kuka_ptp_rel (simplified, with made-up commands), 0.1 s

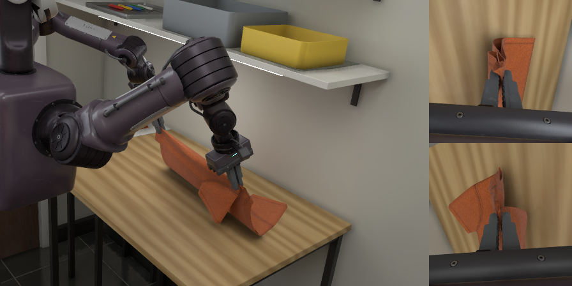R joints -22 132 22 124 -54 6 72, 484 -303 166, 37 -9 -92, -90 20 -38, 4. L joints 124 29 -120 100 -60 7 59, 574 107 166, 37 -8 -92, 90 -20 38, 5. Torso joints 650. Base. Camera -406 -981 722, 70 61 -37, 68 -72 10

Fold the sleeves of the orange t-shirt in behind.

R: PTP_REL {A1 0.16, A2 0.13, A3 0.14, A4 -0.56, A5 0.04, A6 0.10, A7 -0.28}
R: GRIP(0.0)
L: PTP_REL {A1 0.33, A2 -0.23, A3 -0.12, A4 -0.40, A5 0.32, A6 -0.02, A7 -0.07}
L: GRIP(6.4)
